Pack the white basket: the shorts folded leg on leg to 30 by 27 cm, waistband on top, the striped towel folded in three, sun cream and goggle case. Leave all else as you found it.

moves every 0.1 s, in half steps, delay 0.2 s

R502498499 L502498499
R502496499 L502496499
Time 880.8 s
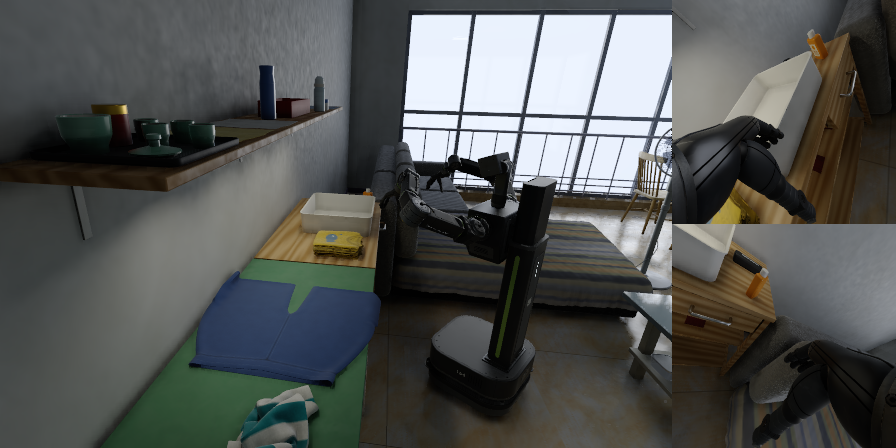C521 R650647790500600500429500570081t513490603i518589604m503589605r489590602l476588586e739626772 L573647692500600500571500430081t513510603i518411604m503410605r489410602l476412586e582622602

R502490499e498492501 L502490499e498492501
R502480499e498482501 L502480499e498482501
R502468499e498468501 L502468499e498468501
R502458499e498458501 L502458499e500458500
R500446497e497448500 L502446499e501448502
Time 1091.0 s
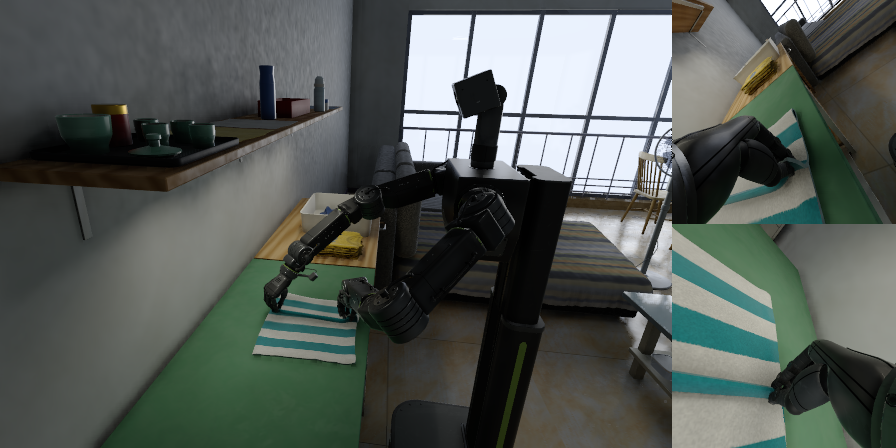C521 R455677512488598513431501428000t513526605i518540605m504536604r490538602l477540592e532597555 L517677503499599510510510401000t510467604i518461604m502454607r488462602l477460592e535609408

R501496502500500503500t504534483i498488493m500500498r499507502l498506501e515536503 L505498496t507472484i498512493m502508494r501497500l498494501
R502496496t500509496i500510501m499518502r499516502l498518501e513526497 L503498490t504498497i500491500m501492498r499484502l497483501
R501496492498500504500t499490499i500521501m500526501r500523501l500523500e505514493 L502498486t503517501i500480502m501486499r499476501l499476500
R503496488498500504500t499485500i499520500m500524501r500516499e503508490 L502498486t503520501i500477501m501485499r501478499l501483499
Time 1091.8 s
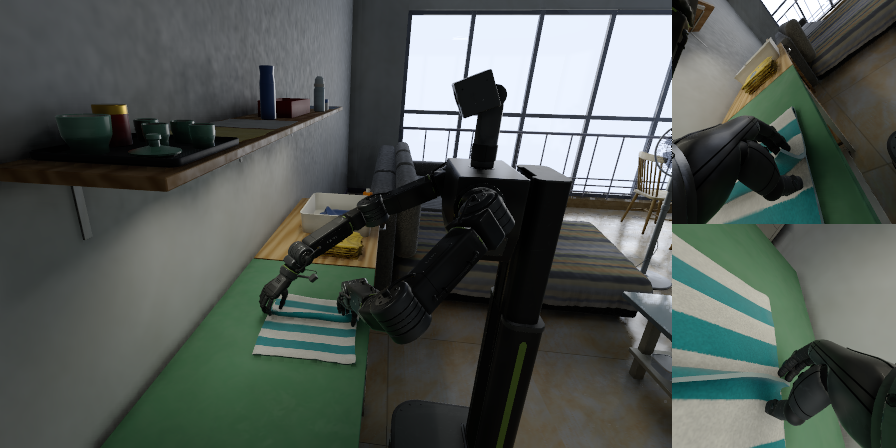C521 R455677510486598512431499428037t512515604i517564605m504564605r489560602l476563592e536605556 L517677500499599510510511401037t513486604i518436605m504436605r489435602l476437592e536608406

R504496486498500504500 L500498484i500501500r500501500
R503494485 L499496483i500501500
R504488479e502506486 L499490476
R505480473 L494482464
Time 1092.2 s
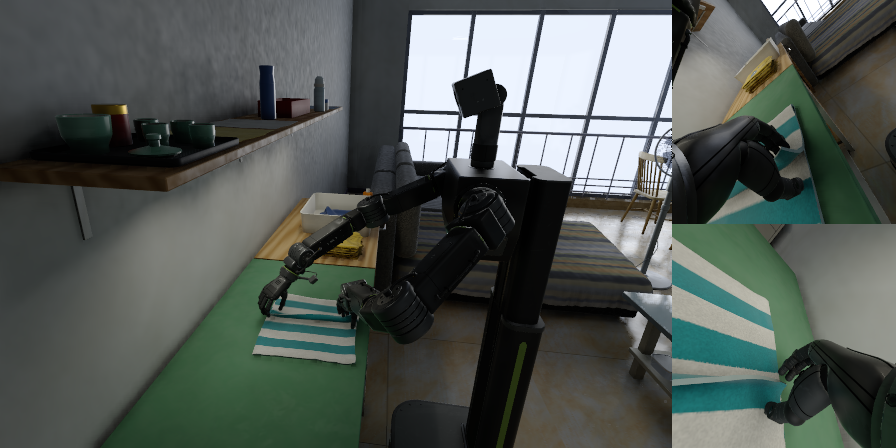C521 R454677507485598511431497428037t513515604i517564605m503564605r489564602l476565592e536605555 L517677498499599510510510401037t513486604i518436605m503436605r490435602l477434592e537607405

R506466469499500498500 L490472445497498500500
R512456473498500497500 L484460428
R519446485496498495500e504506528 L476450412497496500500
R526440500496496495500e512520544 L466444399497494500500
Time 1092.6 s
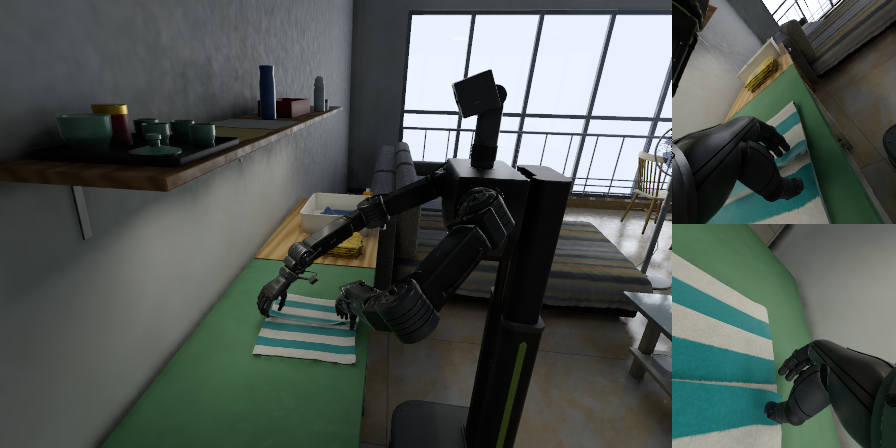C521 R454674503484598511431497428037t513515604i517564605m503564605r489564602l476565592e536605554 L515674491499599510511510401037t513485604i518436605m503436605r490436602l477434592e538604401

R531436514496496495500e518528555 L457442394499492498500
R537438522496494495500e517524558 L450444394500490500500
R543448519498492494500e520524551 L444452399500488500500
R554460514497490492500e523528545 L436462405500486500500
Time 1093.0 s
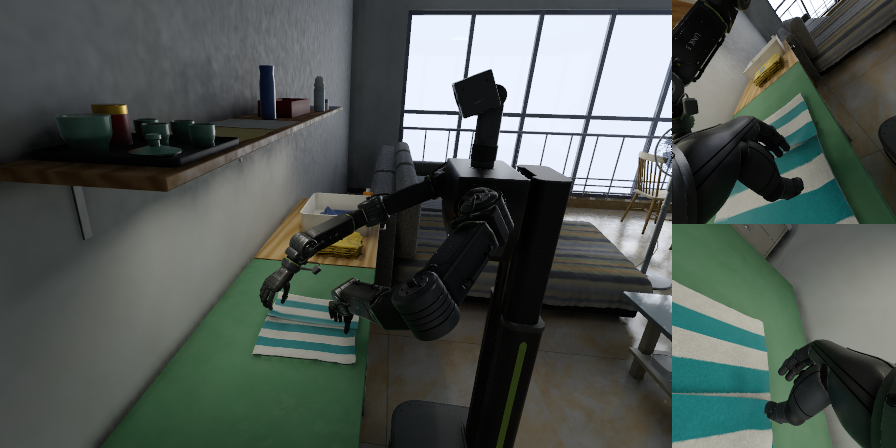C521 R457666502487599509432497427037t513515604i517564605m503564605r489564602l476565592e536607559 L511667478499600509513509401037t513485604i518436605m503436605r490436602l477434592e544594391

R572472504497488492500e532540541 L421472412500484500500
R591480499497486492500e542554541 L404478417500484500500
R612484493495484491500e552564538 L389484427501482502500
R623488492495482491500e560568531 L381486439501482502500
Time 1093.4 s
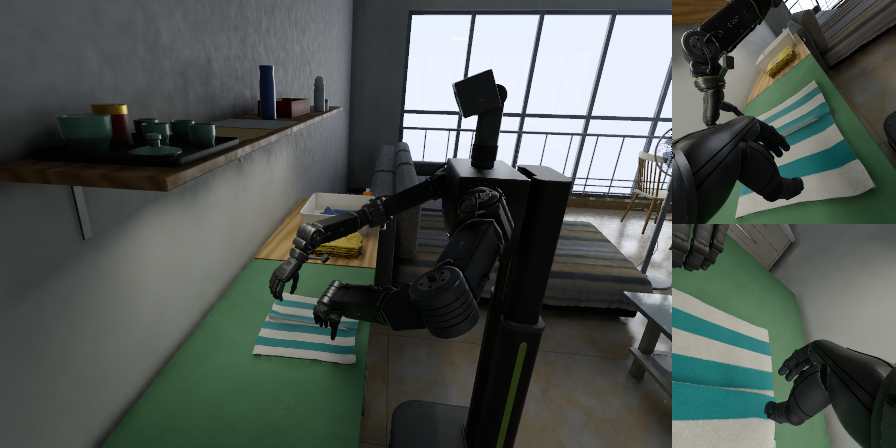C521 R467659504490599506436498423037t513515604i517564605m503564605r489564602l476565592e540611568 L499660461498600509521509403037t513485604i518436605m503436605r490436602l477434592e549588385

R627492487497482490500e561566523 L381490459501482502500
R625496481498482491500e559562510 L384494479501482502500
R620502462500482490500e553560486 L387500502501484502500
R615506443500482490500e547558463 L389506521500484503500
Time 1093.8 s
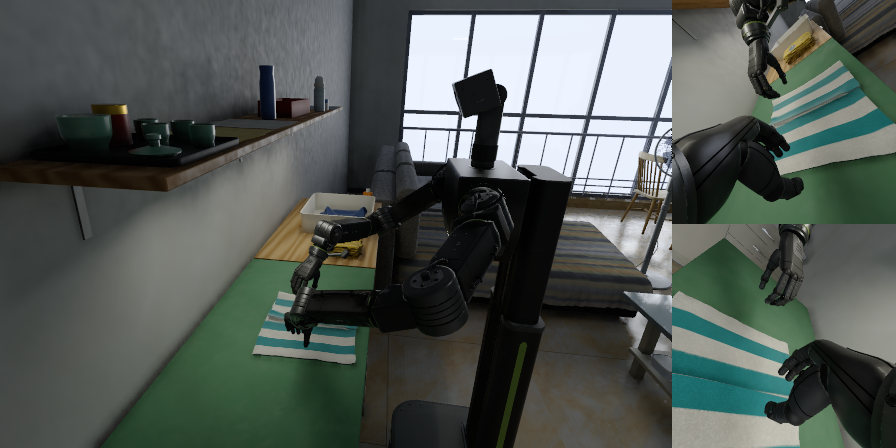C521 R485657502493600504443499418037t513515604i517564605m503564605r489564602l476565592e549621574 L481659451497599510530510405037t513485604i518436605m503436605r490436602l477434592e546589388

R608510417500482487500e541554435 L395514534498484501500
R598516398501482489500e534548414 L404520540498486501500
R577518388501486492500e524536405 L423524541498488501500
R559520385501488494500e514522405 L441526539498490501500
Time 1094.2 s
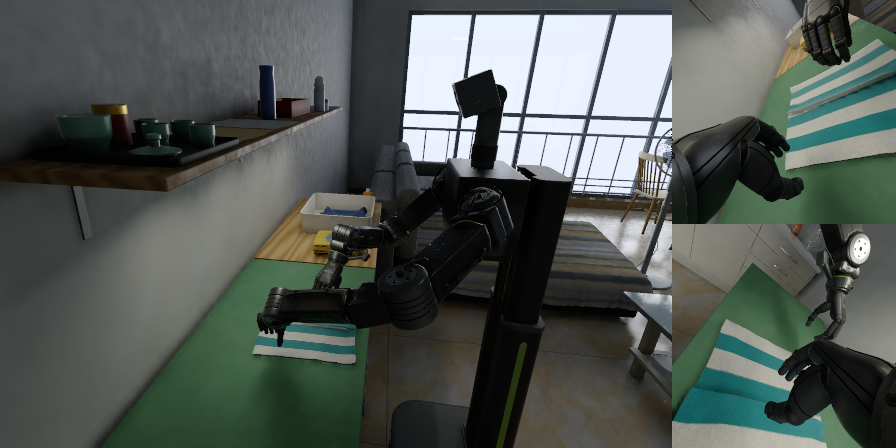C521 R502658493498600503451502413037t513515604i517564605m503564605r489564602l476565592e557631570 L463660454497599511538511408037t513485604i518436605m503436605r490436602l477434592e537593397

R539526385500490497500 L462526535497492502500
R525532386499492498500 L476528531
R513536390499492498500 L488528527498496501500
R504538398e487482419 L495528522
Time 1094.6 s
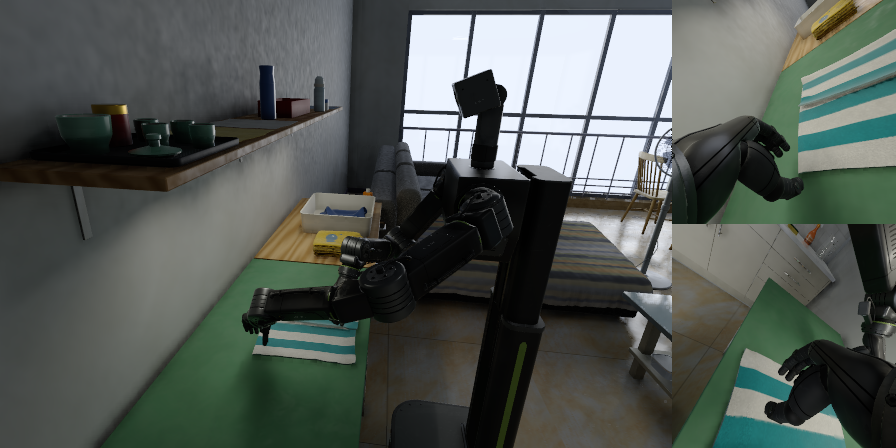C521 R511662475501600504457504410037t513515604i517564605m503564605r489564602l476565592e560635556 L454664459496599510542511410037t513485604i518436605m503436605r490436602l477434592e529597408

R500534413498496501500e487478431 L498524517
R498528433e486480447 L501518512498498501500
R499518460 L502510509
L504504505
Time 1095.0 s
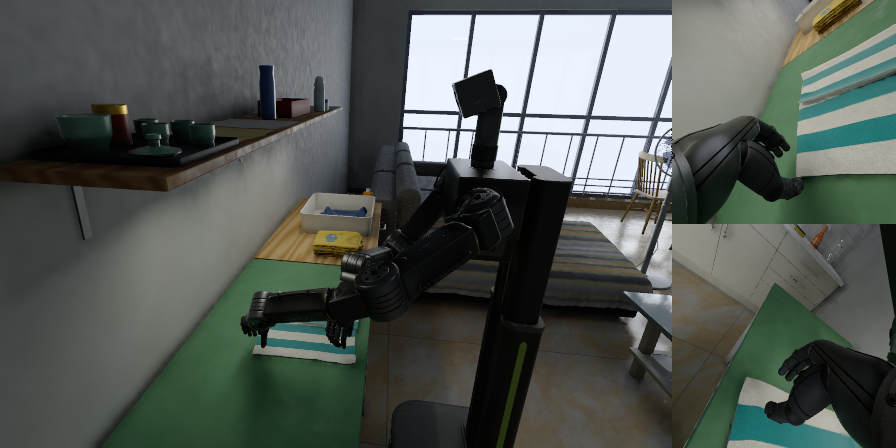C521 R511668459502600504459505409037t513515604i517564605m503564605r489564602l476565592e559633543 L452669462496599510543511411037t513485604i518436605m503436605r490436602l477434592e527600412

R501502494
hold
hold
hold
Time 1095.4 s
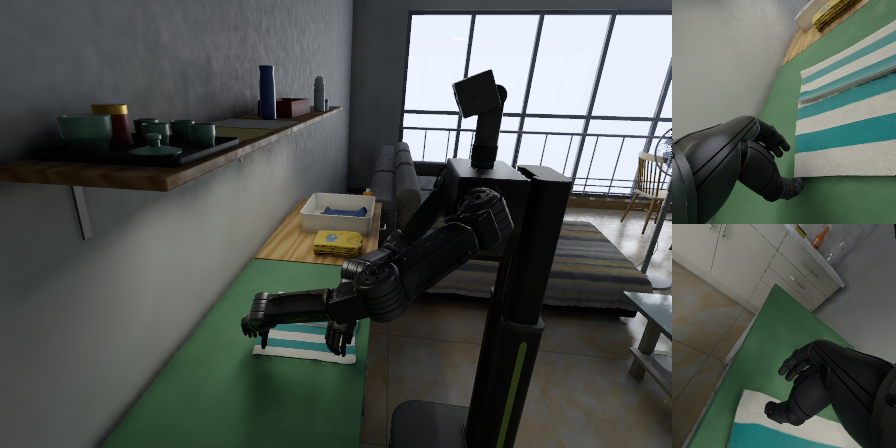C521 R511669456501600503459504409037t513515604i517564605m503564605r489564602l476565592e558632539 L452670463496599509544510411037t513485604i518436605m503436605r490436602l477434592e527601413

hold
hold
R501498504 L504496505
hold
R501498504 L504496505
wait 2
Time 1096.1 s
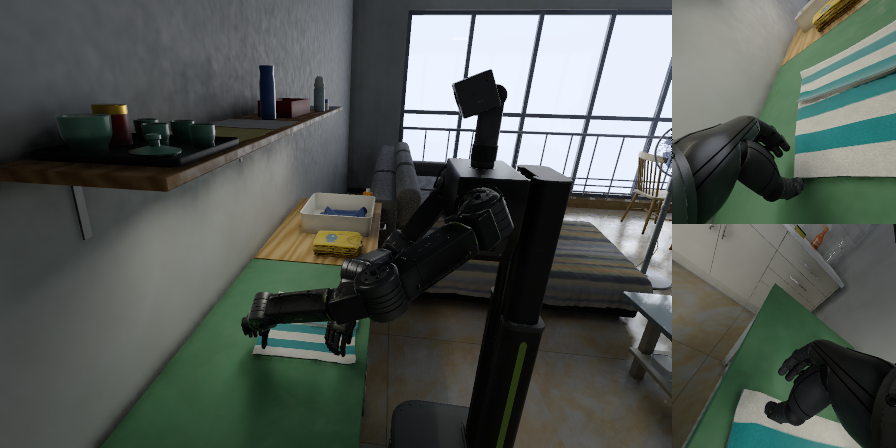C521 R511669456501600503459503409037t513515604i517564605m503564605r489564602l476565592e558632539 L453670463496599509544510411037t513485604i518436605m503436605r490436602l477434592e527600413

hold
R502504503 L502504503
R502512503 L504512505
R504526505e500500503 L507524505
R505538503e499500506 L508536507
R507546505e499500506 L508544507
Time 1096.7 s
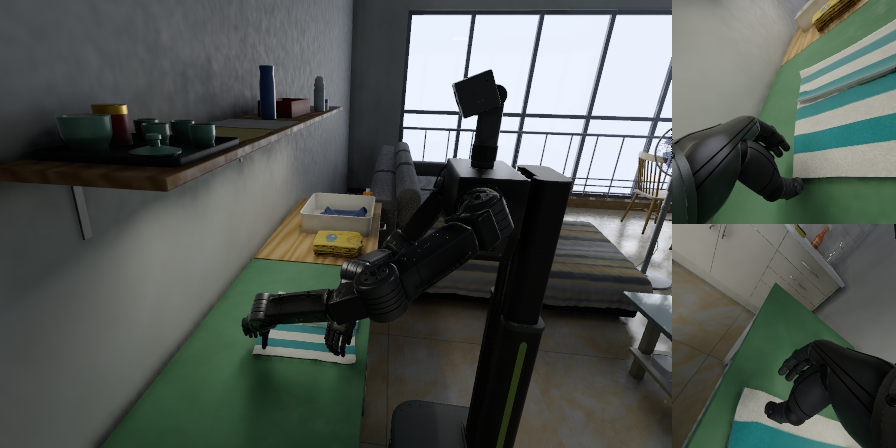C521 R511670456501600503459504409037t513515604i517564605m503564605r489564602l476565592e558632539 L453671463496599509544510411037t513485604i518436605m503436605r490436602l477434592e527601413

R507548505e500500503 L509548508
R505540503e500500503 L508540507
R505530503 L508530507
L505516503
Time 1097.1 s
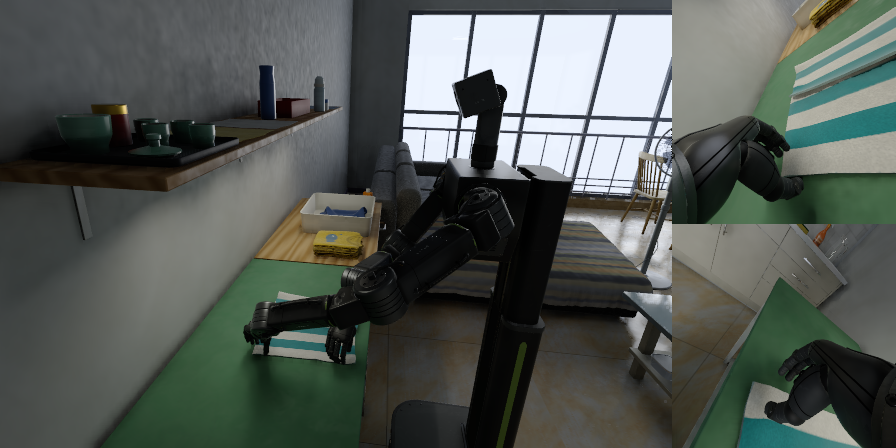C521 R511677457501600504459504409037t513515604i517564605m503564605r489564602l476565592e558632540 L453677464496599509544510411037t513485604i518436605m503436605r490436602l477434592e527604416

R502508503
hold
hold
Lt500500501
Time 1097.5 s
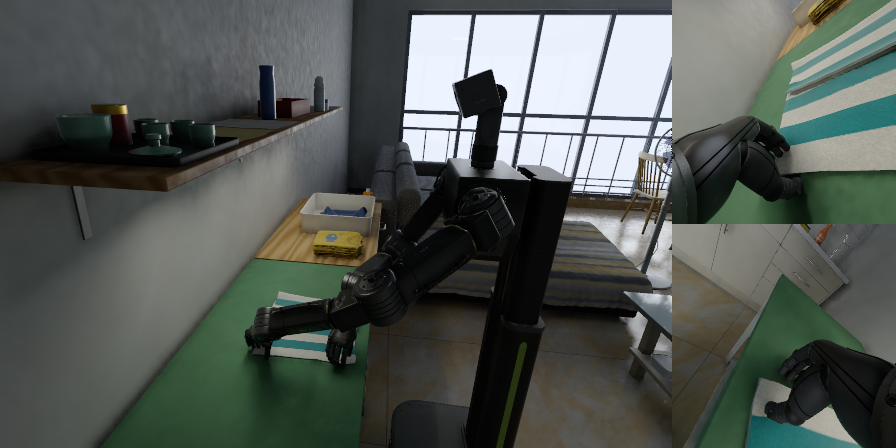C521 R512680457501600503459503409037t512515604i517564605m503564605r489564602l476565592e558632540 L454680465496599509544510411037t513485604i518436605m503436605r490436602l477434592e527607418

Rt500500501
Rt500502501i500497500m500497500r500497500l500497500 Lt500498501i500503500m500503500r500503500l500502500
R502498503t500505500i500495500m500495500r500495500l500494500 L501502504t500495500i500505500m500505500r500505500l500505500
R504498505t500505500 L501502507t500494500i500505500m500505500
R503498508t500506500i500495500m500495500r500495500l500494500 L499502508i500505500m500505500r500505500l500505500
R503500508i500495500m500495500r500495500l500495500 L499502508i500505500m500505500r500505500l500505500
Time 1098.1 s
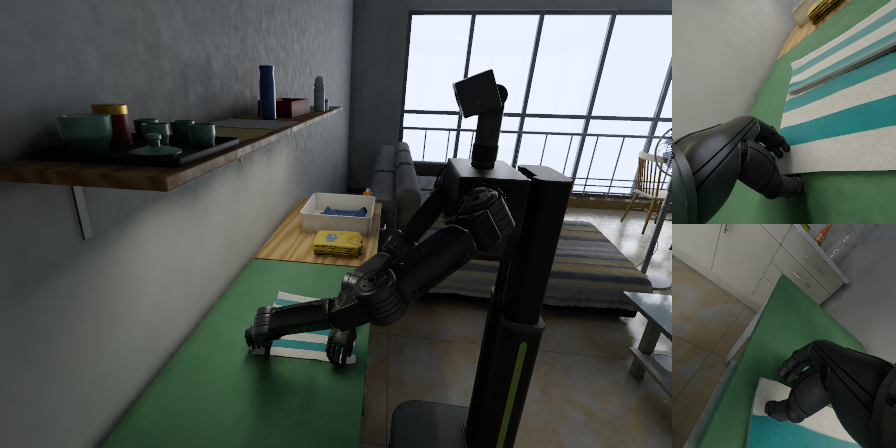C521 R512681457501600503459504409034t512516605i517562605m503563605r489563602l476564592e558632540 L454680465496599509544510411035t513485605i518438605m503438605r490437602l477435592e527607418

R505500509t500506500i500495500m500495500r500495500l501495500 L497502510t500492499i500505500m500505500r500505500l500505500
R505500509t500506500i500495500m500495500r500495500l501495500 L499502511t500491499i500506500m500505500r500505500l500505500
R505500509t500506499i500495500m500495500r500495500l500495500 L499502511i500506500m500505500r500505500l500505500
R505498509t500506499i500495500m500495500r500495500l500495500 L499500511t500492500i500506500m500505500r500505500l500505500
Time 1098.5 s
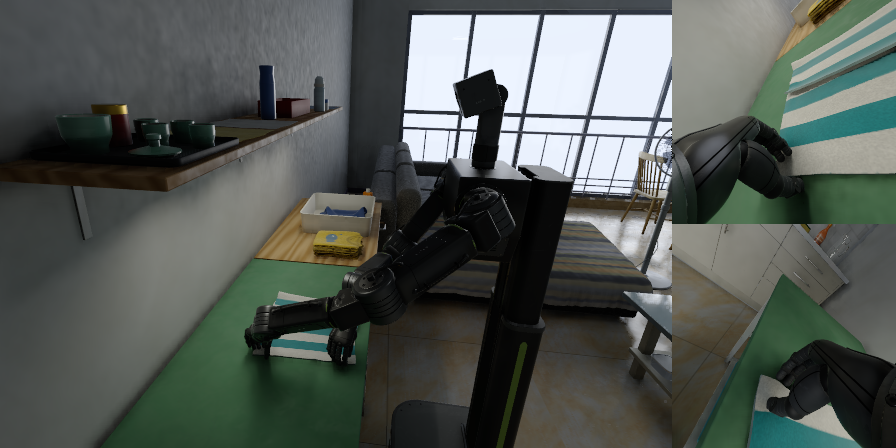C521 R512680458501600503459503409022t512521605i517555605m503556605r489556602l477556592e558633541 L453680465496600509544510411028t513486605i518445606m503445605r490444602l477442592e527607419

R505498509t500506500i500495500m500495500r500495500l500495500 L500500510t500493500i500506500m500505500r500505500l500505500
Rt500505500i500495500m500495500r500495500l500495500 L500500510t500493500i500506500m500505500r500505500l500505500
R505500509t500505500i500495500m500495500r500495500l500495500 L500500510t500491499i500507499m500505500r500505500l500505500
R505500509t500507500i500494500m500495500r500495500l500495500 L499500508t500491499i500507499m500505500r500505500l500505500
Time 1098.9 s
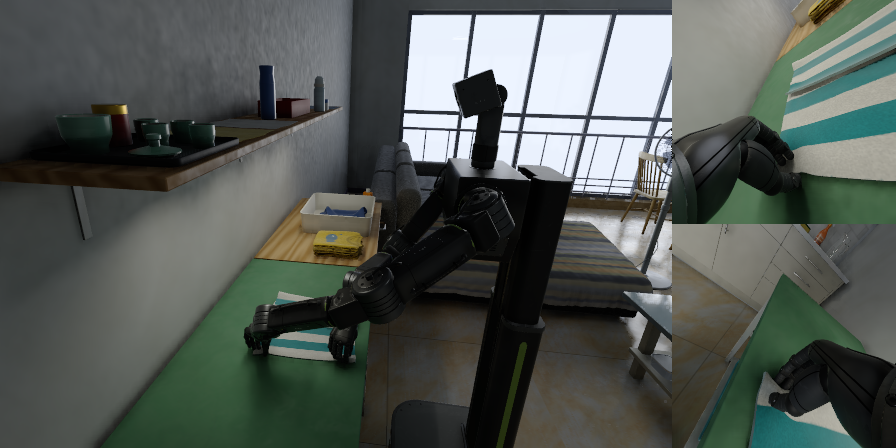C521 R512680459501600503459503409011t513526605i517549605m503550605r489550602l477550592e559633543 L453680467496599509544510411016t512479605i518451606m504451605r490450602l477448592e526607420

R505500509i500493499m500494499r500494500l500495500 L499500508t500491499i500507498m500505500r500505500l500505500
R505500509t500508499i500492498m500494499r500494500l500495500 L499500508t500496499m500506500r500505500l500505500
Rt500510499i500496499m500493499r500494499 Lm500506499r500505500l500505500
Rt500506498i500496499m500495499 Lt501486496m500503498r500504500l500504500
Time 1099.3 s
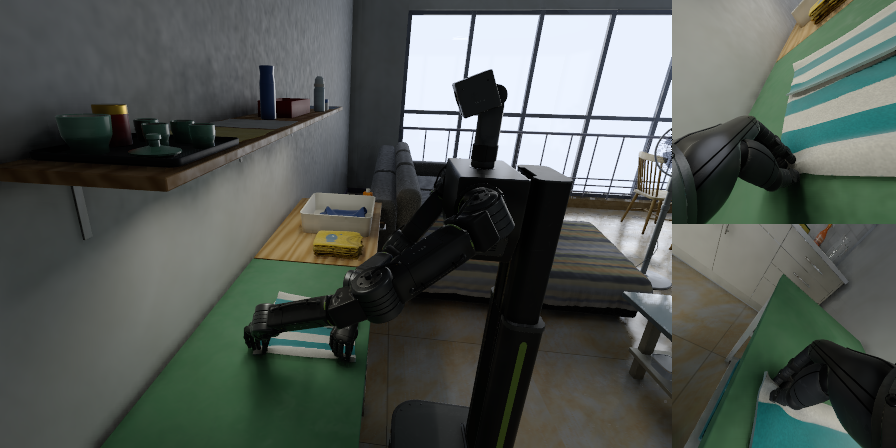C521 R513680460501600503459503409004t513530606i518547607m503546606r489545603l477544592e559634544 L452680468496599509544510411007t512475605i518457606m503455606r490455602l477454592e526607421

R504502505t502524491i498486495m501493496 Lt504468488i498511495m501506496
Rt505542479i497475488m502486492r501497499 Lt507455475i497519489m501510493
Rt508552466i496470482m502483490 Lt507456471i496523487m501510494
Lt507467476m501510494
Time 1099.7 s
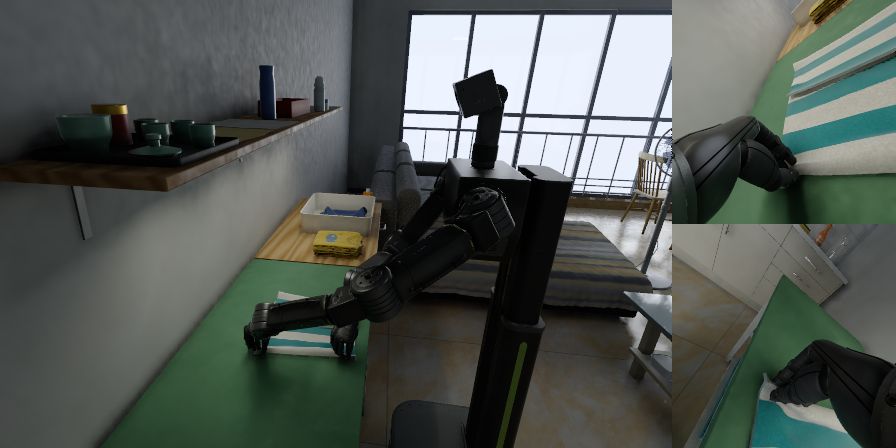C521 R513680460501600503460503409001t512531606i518545606m503544607r488541603l476540592e559634544 L452680468496599509544510411000t512472605i519459605m504460604r489461602l476460592e526607422

hold
Ri495470483 Lt507472479i497521487
Lt507472479m502511495
Lm502511494
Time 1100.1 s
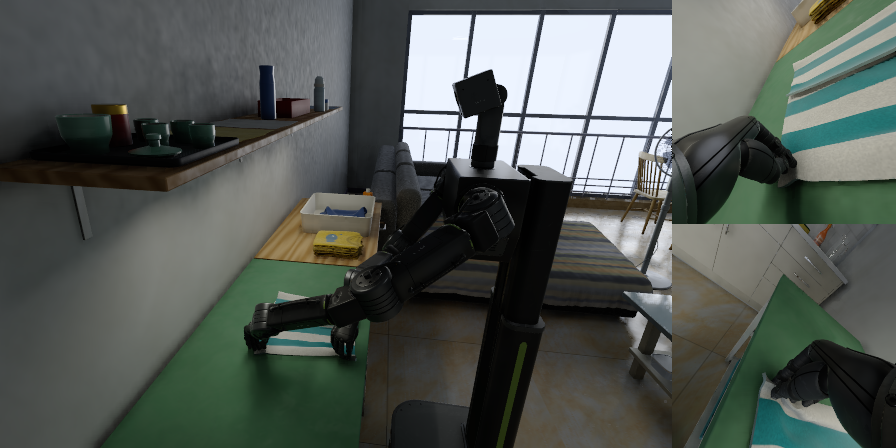C521 R513680461501600503459503409000t513533606i519545606m503545607r489540603l476540592e559634545 L452680469496599509544510411000t511455599i518463604m503461604r489462602l477460592e526607422

hold
Li497521486m502511493
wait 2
Li497519488
Lt507474480i497518488
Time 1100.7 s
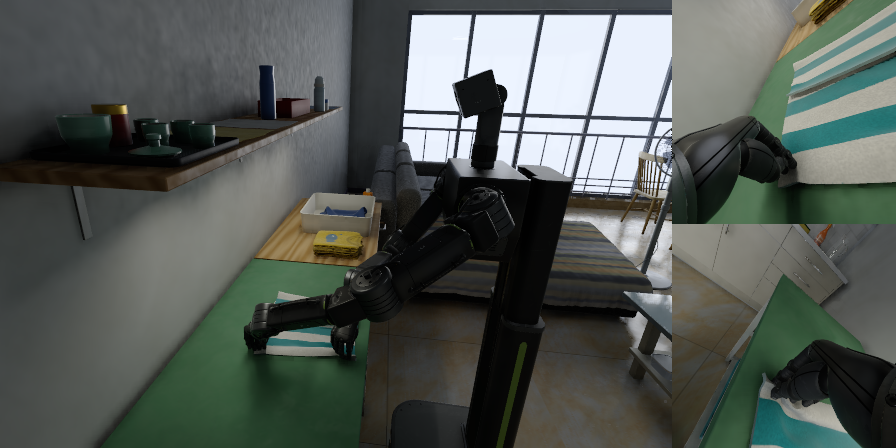C521 R513680461501600503459503409000t513533606i519545606m503545607r489540603l476540592e559634545 L452680468496599509544510411000t511454599i517465603m503462604r489462602l477460592e526607422

R501500502 L503494500501500502500t505485490i499508495m501503497r499494501l498495501
R502496503 L503490500t502510503i501490502m499487502r499485501l497484501
R502492503e504504499 L504488499t501529506i502476503m500477502r499479500l500476500
R502488503498500501500e506504501 L504486499t502532506i501475503m500479501r500480500l501482499
R502486506 L506486498503500500500i501481502r501489499l502490499
R502486506 L505486496i499489500m501493499r501494499l502495499
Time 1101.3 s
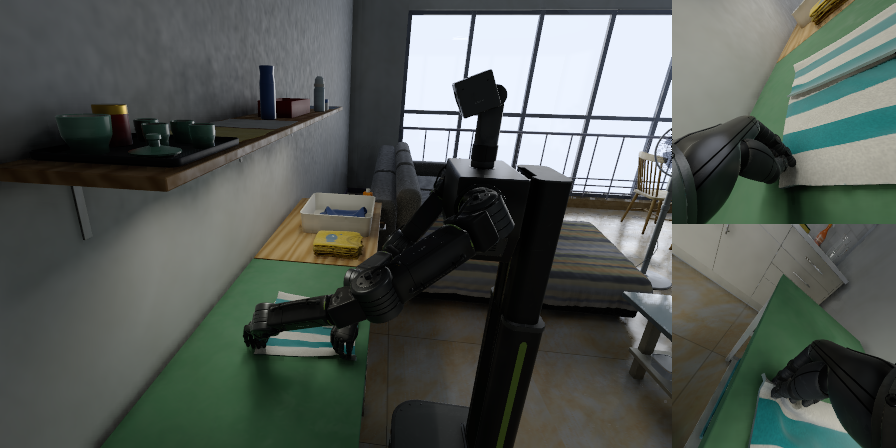C521 R513679461501600503460503409000t513534606i519545606m503546608r489540603l476540592e559634545 L452679468495599510544511411000t511455598i518460603m502454604r488449603l474446593e526607421

R502486506498500501500 L505490496
R502486506 L505492496t500501500
R502486506 L506496495
R502486506497500500500 L506496495501500502500
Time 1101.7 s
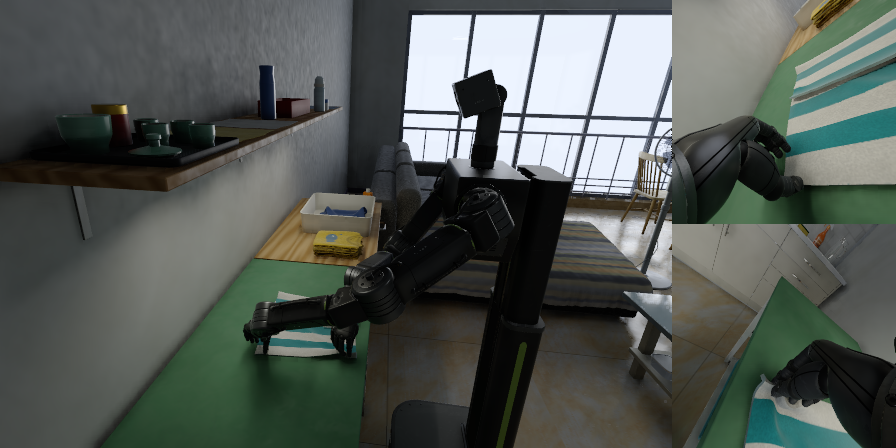C521 R513677461500600503460503409000t513535606i519545606m503546608r489538602l476540592e560635545 L452678468495599511544512411035t513485604i518438605m503437605r489437602l477435592e526606419

R503486508 L507498492
R503488508 L508498491
R503488508498500501500 L510498490
R503488508497500502500t507547467 L510498490
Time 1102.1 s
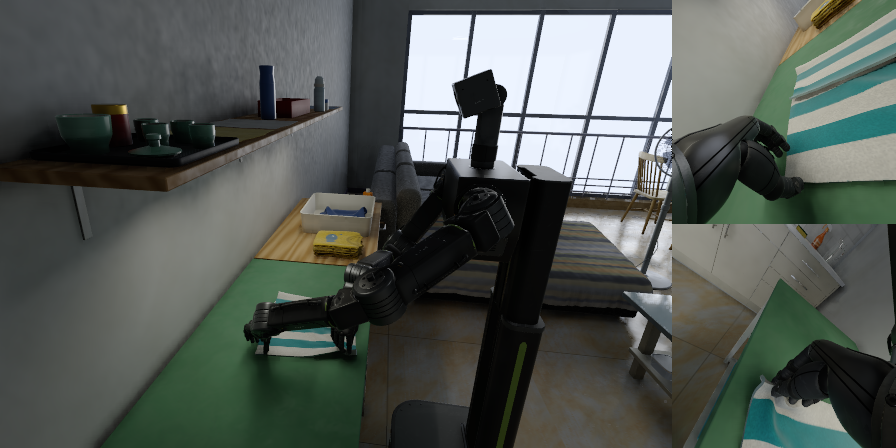C521 R513676462500600502460502409000t513535606i519545606m503546608r489538602l476540592e560635546 L453677467495599511544513411036t513485604i518436605m503436605r489436602l477434592e527606418

R503490508 L508502491
R502492506 L506506495
L504510499
R502496503 L503512500
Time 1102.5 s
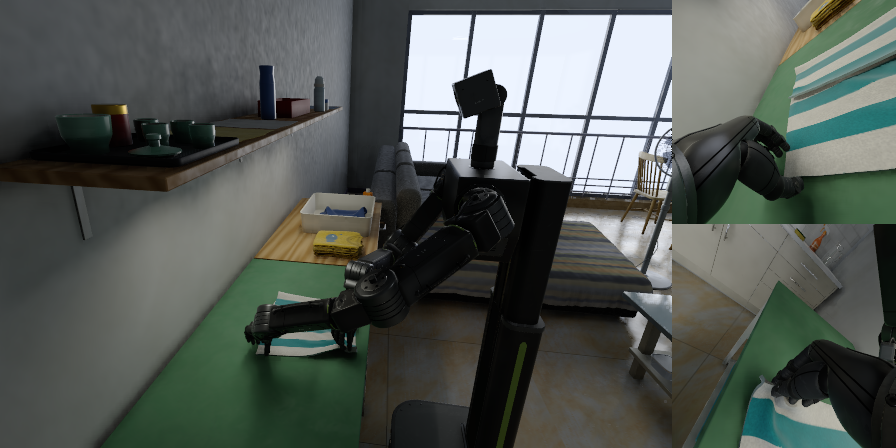C521 R513674463500600501460500408000t513535606i519545606m503546608r489538602l476540592e560635548 L454678465494599512544513411036t513485604i518436605m503436605r489436602l477434592e528606416

L501514502
L503514500
hold
R501498502 L504506502
